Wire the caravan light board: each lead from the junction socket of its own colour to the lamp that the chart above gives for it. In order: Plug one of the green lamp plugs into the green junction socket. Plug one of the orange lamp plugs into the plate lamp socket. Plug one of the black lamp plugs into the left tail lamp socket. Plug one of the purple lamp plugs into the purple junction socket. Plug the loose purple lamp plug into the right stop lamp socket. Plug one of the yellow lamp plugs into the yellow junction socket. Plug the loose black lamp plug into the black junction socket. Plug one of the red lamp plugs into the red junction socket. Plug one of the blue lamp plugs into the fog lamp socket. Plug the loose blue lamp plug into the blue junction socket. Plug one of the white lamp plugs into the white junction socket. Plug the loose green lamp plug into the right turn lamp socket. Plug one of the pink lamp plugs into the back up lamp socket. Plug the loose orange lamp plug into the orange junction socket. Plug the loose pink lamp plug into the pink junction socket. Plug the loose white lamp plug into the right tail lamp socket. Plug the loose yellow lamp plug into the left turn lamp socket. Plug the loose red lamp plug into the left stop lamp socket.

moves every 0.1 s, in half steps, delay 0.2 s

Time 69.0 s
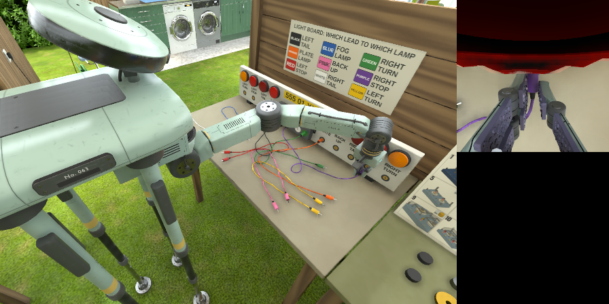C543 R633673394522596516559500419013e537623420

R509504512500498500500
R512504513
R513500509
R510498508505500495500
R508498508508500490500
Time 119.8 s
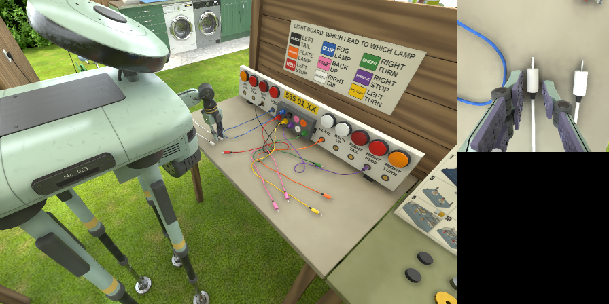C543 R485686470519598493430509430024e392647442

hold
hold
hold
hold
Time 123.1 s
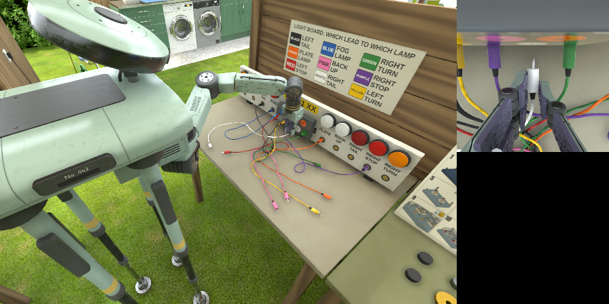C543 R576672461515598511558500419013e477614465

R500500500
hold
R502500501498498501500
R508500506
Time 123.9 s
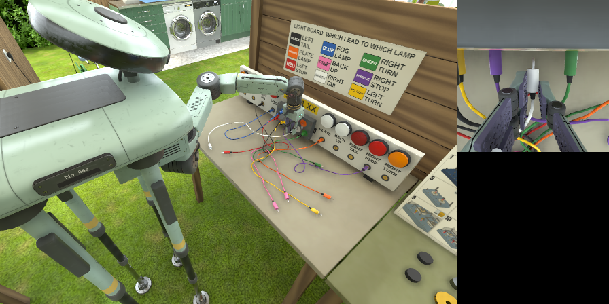C543 R577672463515598510559500420013e478614465

R515500511
R518500514
R518500514
R518500514
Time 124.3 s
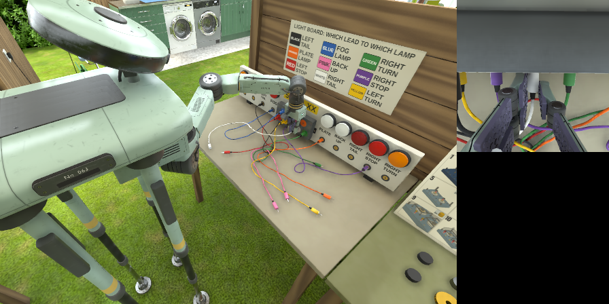C543 R579672464514598510559500420013e481615465

R518502514
R516502512e501494498
hold
hold
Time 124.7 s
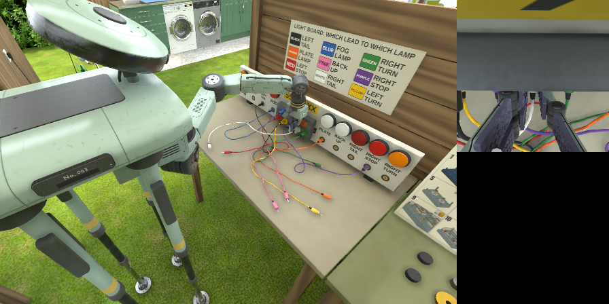C543 R581672466513599510559500420013e483616464

hold
R505500503501500498500
R499500498500498500500
R498500499
R498500499500500500511
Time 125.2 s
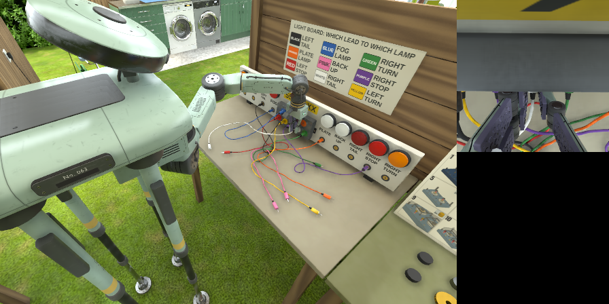C543 R581672466513599509559500420013e483615464

hold
hold
hold
hold
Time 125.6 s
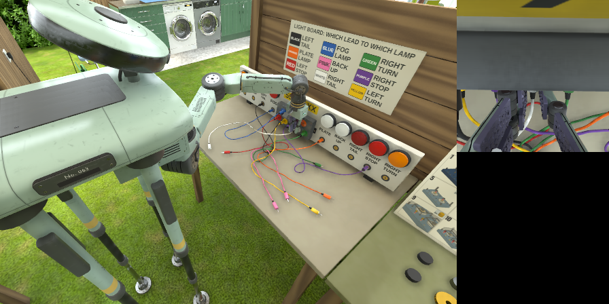C543 R581672465513599509560500420017e483615464

hold
R497490497
R492478494
R482460488
R475444482501500498500
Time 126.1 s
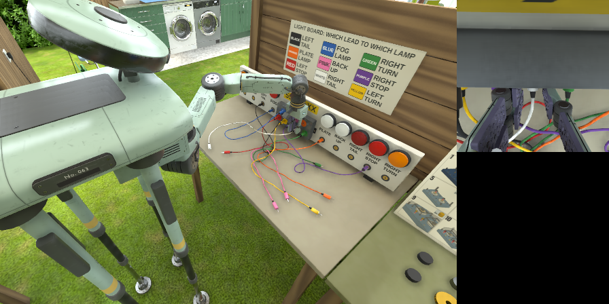C543 R581672465513599509560500420024e483614464

R464430474504500493500
R458422467506500492500e451476502
R459430469505500495500e459484502
R467442476501500498500
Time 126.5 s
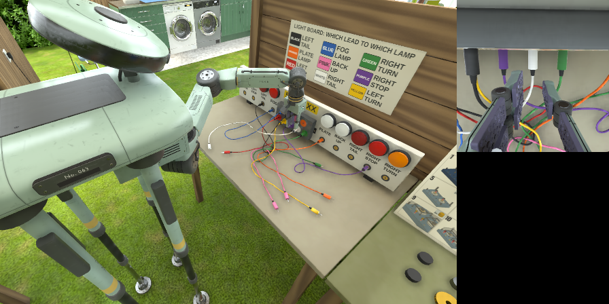C543 R576660461515598511560500420024e477609464

R477460483
R485478489
R495490495
hold
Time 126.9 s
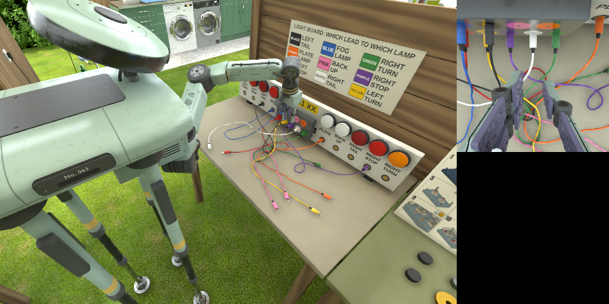C543 R568648456518597513560500420024e470606464

R500500500
hold
hold
B498497500
B495491500
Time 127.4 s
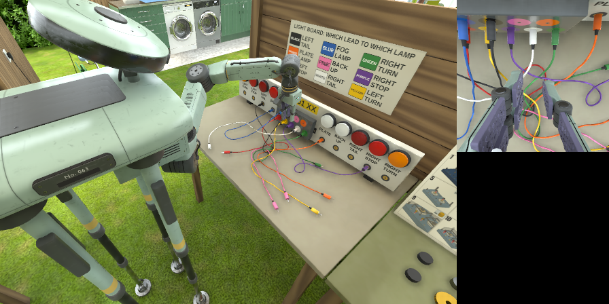C543 R568647456518598513560500420024e469605464

B492483500
B489476500
B487470500
B485466500
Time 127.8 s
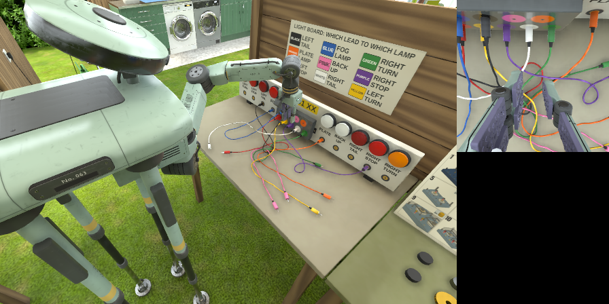C543 R568647452518598513560499420024e470605460

B483462500
B481459500
B481458500
B481459500
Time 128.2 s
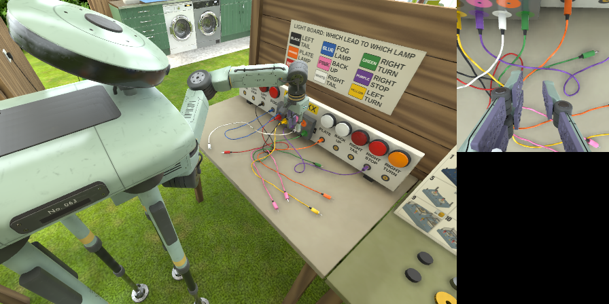C543 R571647437518598513560499420024e473605445

B481459500
B483463500
B484466500
B486471500
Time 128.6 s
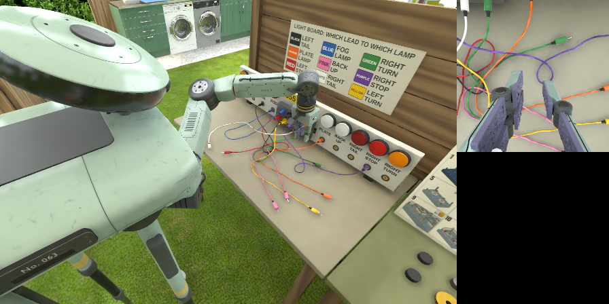C543 R575647418518598513560500420024e477605426

B489477500
B492483500
B496490500
hold
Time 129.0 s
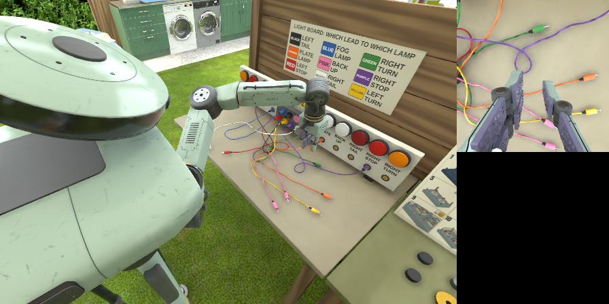C543 R578646404518597513560500420024e480605413

hold
hold
hold
hold
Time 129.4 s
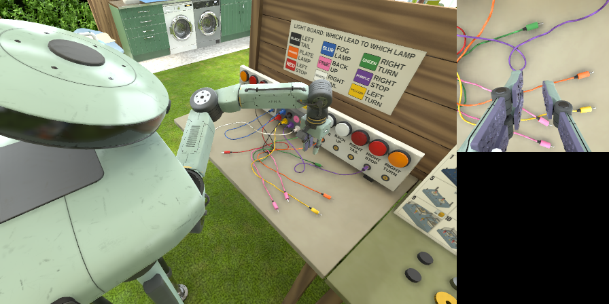C543 R579647402518597513560500420024e480605410

hold
R508508506500506500500
R516518514500514500500
R525530525501532502500
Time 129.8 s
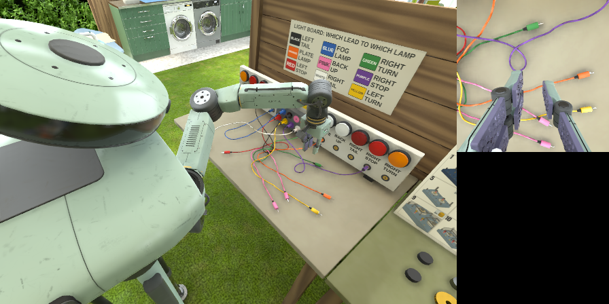C543 R579647402518598513560500420024e480605410

R530538529503552503500
R533540533505568503500e521540509
R535540532505576503500e522538507
R533538533507578502500e524538504
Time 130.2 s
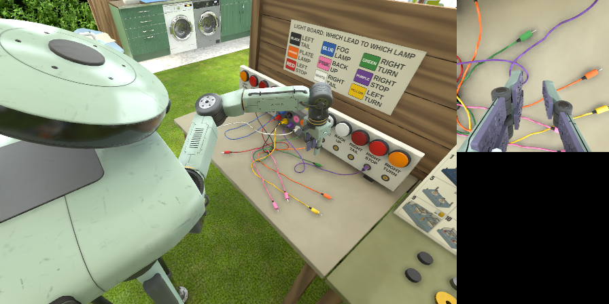C543 R584653407519598509535501406024e484611412

R530540529506578500500e526540504
R530540529506578500500e525538502
R530540529506572498500e527532499
R530542527506562498500
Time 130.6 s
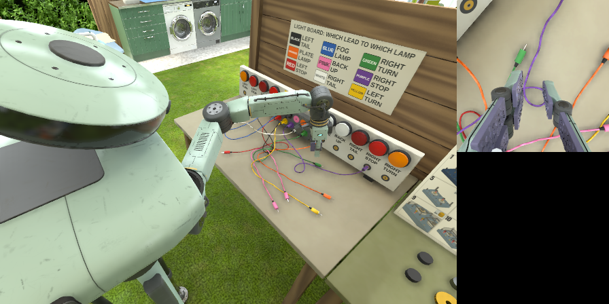C543 R590661413520598502486505401024e489619413

R527540524506546498500
R519532516504526499500
R508524508502510499500
R503512503
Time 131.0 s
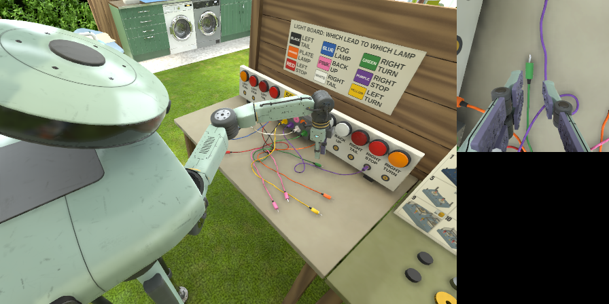C543 R597670419520598496443508418024e496626412

R501504502
hold
hold
R503516503
R503536505499498498500
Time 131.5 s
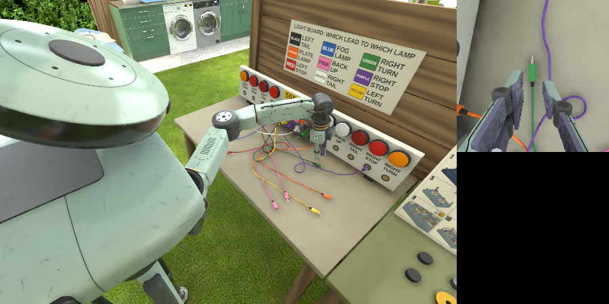C543 R597672420520598496441509419024e497628412

R504550507
R504552507e499522502
R503544503
R502530501
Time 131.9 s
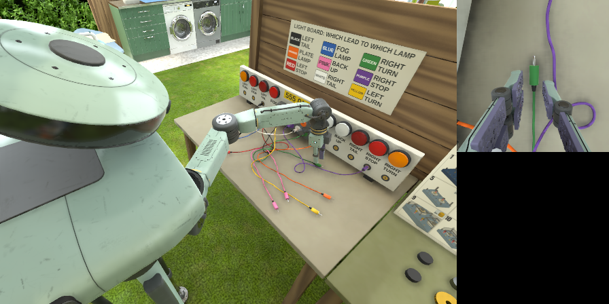C543 R598680421521598496442509419024e496632412

R501516502
R501508502
R498502499
R498502499500500500476
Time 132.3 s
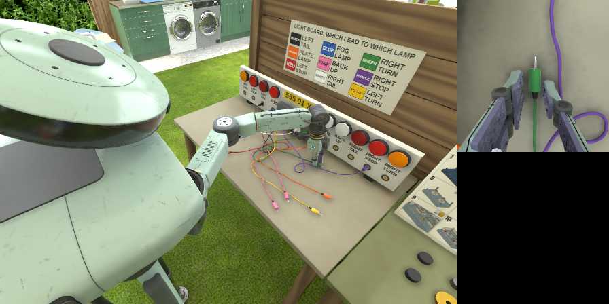C543 R599686421521598496442509419024e497635412

hold
hold
R500502500
hold
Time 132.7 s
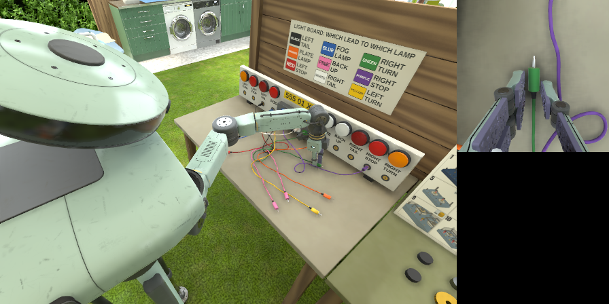C543 R598686421521598496442509419016e496635413

hold
hold
hold
R499490498
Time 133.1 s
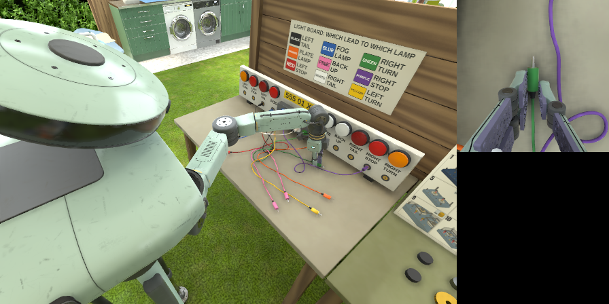C543 R598686421521598496442509419013e496635413

R501476498500498500500
R506450492500494500500
R514432484500486500500e516462492
R527426468498470501500e523452486
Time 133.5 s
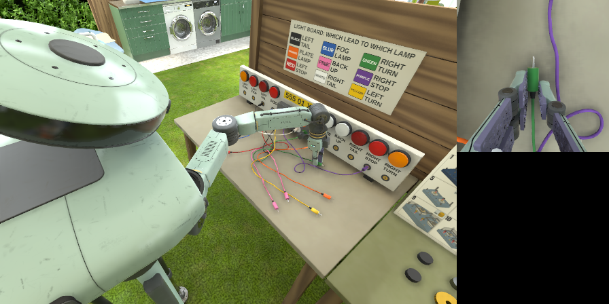C543 R598682421521598496443509418013e496634413

R541432450496456499500e536454480
R552450437496448499500e547466475
R559470431495442497500e553474472
R560484431495440497500e552476468
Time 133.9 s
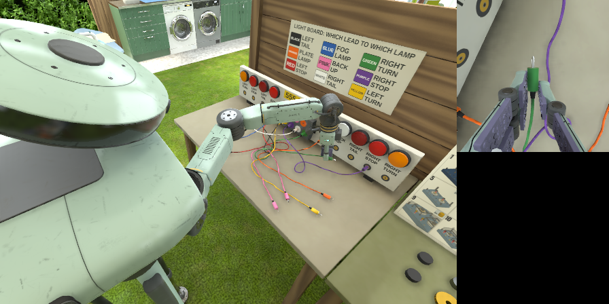C543 R605668413522598499464507407013e501626410

R561492426495436495500
R559496427497438495500
R560502429497438495500
R564504430497440495500e567490447
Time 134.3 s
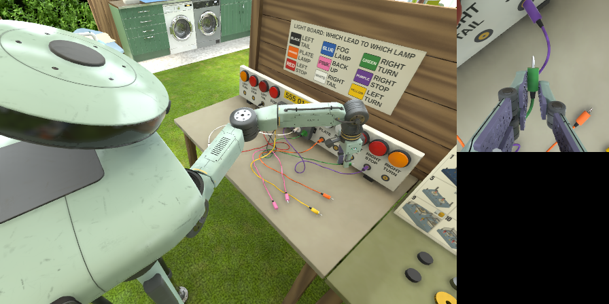C543 R617665398523597506508504400013e513620403

R569508430498444494500e575490437
R571514440498454494500e574498433
R571522455498462494500
R559528479499478496500
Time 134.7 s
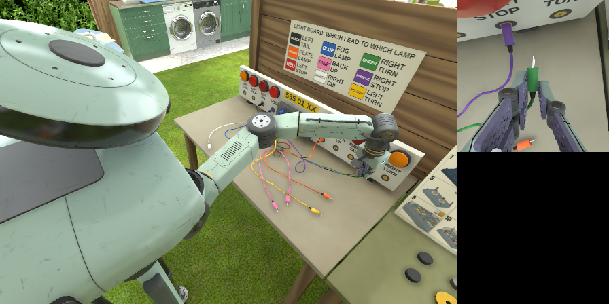C543 R631666383522597514547502412013e527619392

R546530492499490498500
R528524503
R516516504
R507506504
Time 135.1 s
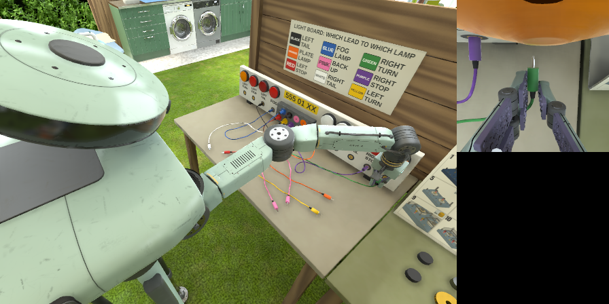C543 R642672379521596516559501420013e540622380

hold
hold
R500500500
R502500501
R507502504
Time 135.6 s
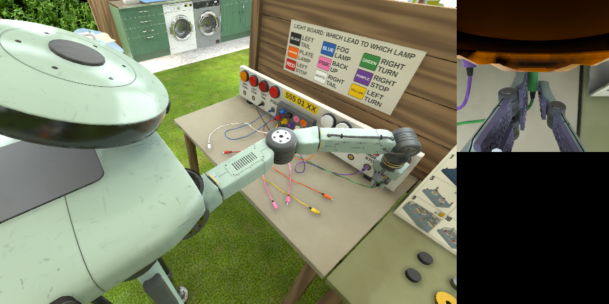C543 R644673380521596516559500419013e541623378

R512502505499498498500
R512502507
R513500509
R511500510503500495500
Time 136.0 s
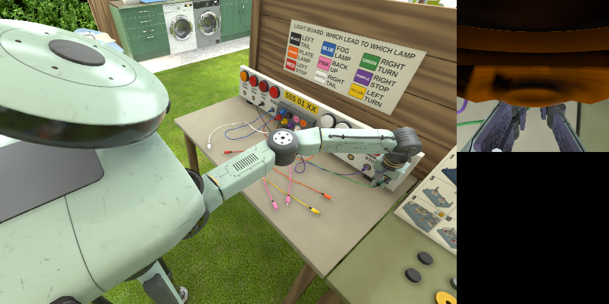C543 R645673380521596516560500420013e542624376

R510500508508500490500
R506498507509500487500
R506494507509500487500
R508494508508500490500
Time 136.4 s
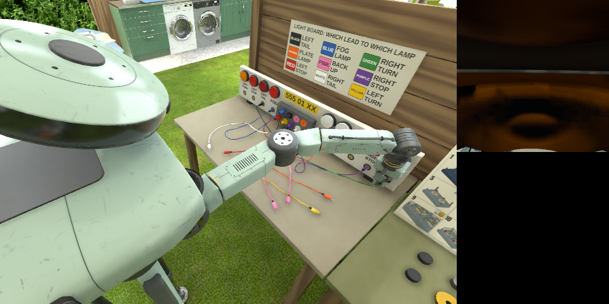C543 R648674382526595519560500420013e542624376

R511498510506500492500
R511498512505500495500
R514498513503500495500
R512498513
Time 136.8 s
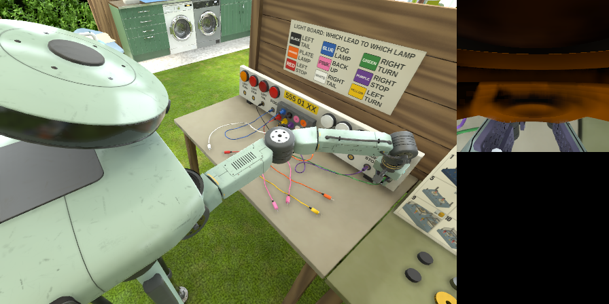C543 R648673383531592523560500420013e540624379

R509498512
hold
R511500512
hold
hold
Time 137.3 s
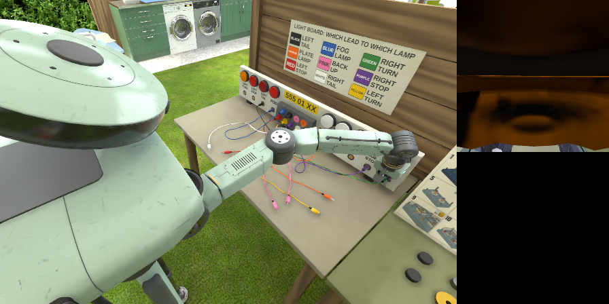C543 R649673384531592523559500419013e541625379

hold
R505500505501500498500
R499500498e497490505
hold
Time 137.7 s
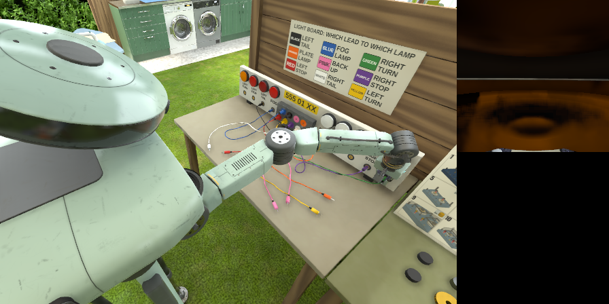C543 R649673384531592523559500419013e541625378

R499500498500500500511
hold
hold
hold
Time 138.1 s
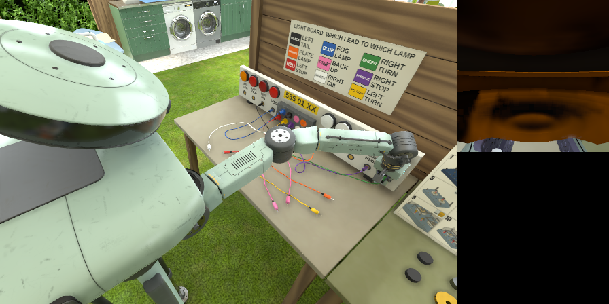C543 R649673384531592523559500419013e540623379

hold
hold
R493486498
R485470491500502500500
R465456478501512502500
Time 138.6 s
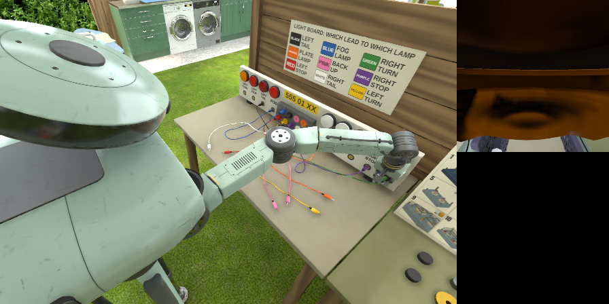C543 R649673383531592523559500419024e541623379

R442456468499528502500
R416470472499548504500e423480578
R400490482500564506500e409492586
R399502491500572508500e409506577
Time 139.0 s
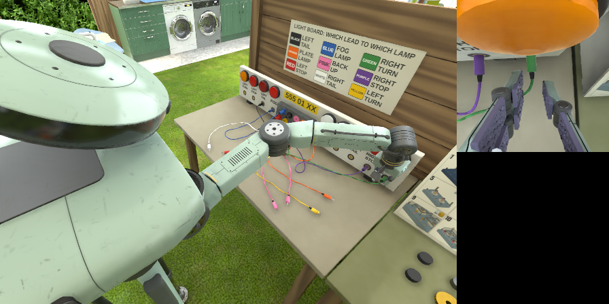C543 R643665379533592520552501414024e534619385

R404504496500576508500e416518565
R406502497501582510500e421518554
R411502498502582508500
R415502497504582507500
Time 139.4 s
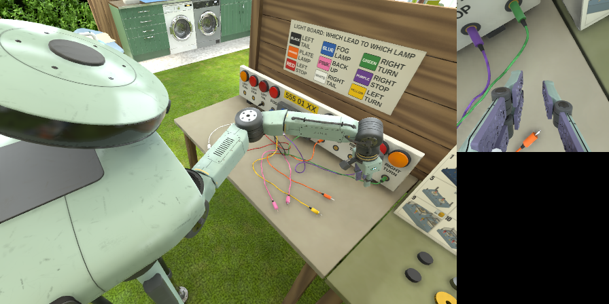C543 R622664377535594504505503400024e515619401

R415502497504582507500
R416502495504584507500e454522522
R416502495505584505500e456520520
R416502495507584504500e457520517
